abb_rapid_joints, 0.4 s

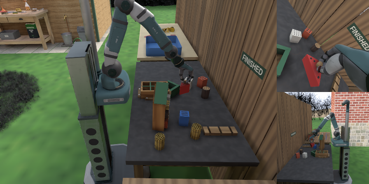R joints -3 10 132 1 -6, 512 37 1011, 0 -6 -100, 99 14 0, 9, tips 15 34 124, 22 62 126, 4 54 124. Torso joints 668. Base. Camera 141 -942 1599, 6 83 -55, 100 -9 -3
MoveAbsJ [-3.2,10.2,132.3,0.6,-5.7], vmax, fine, tool0;
g_MoveTo 9.4;
Set_thumb [15.0,33.6,124.1];
Set_index [21.6,62.4,125.8];
Set_middle [3.8,53.5,123.8];
Set_torso [668.0];
Set_base [0.0,0.0,0.0];

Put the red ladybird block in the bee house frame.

MoveAbsJ [-17.3,7.9,134.0,1.3,-7.1], vmax, fine, tool0;
g_MoveTo 0.0;
Set_thumb [16.3,42.4,121.8];
Set_index [20.6,54.0,123.3];
Set_middle [3.9,53.4,124.1];
